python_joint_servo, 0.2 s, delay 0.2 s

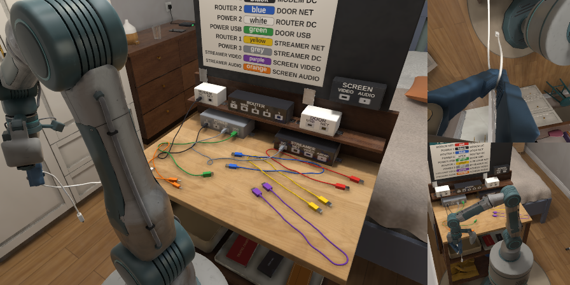R joints -75 2 114 13 68 -73, 79 390 184, -23 -2 -97, -59 -79 16, 0. Torso joints 22. Base. Camera -217 -268 645, 74 37 -56, 42 -91 -5
arm.servo_j([-1.310, 0.040, 1.997, 0.232, 1.194, -1.277])
arm.gripper.move(0.000)
torso.move(0.022)
base.move(0.000, 0.000, 0.000)

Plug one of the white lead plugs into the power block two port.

arm.servo_j([-1.151, 0.008, 1.813, 0.219, 1.400, -1.129])
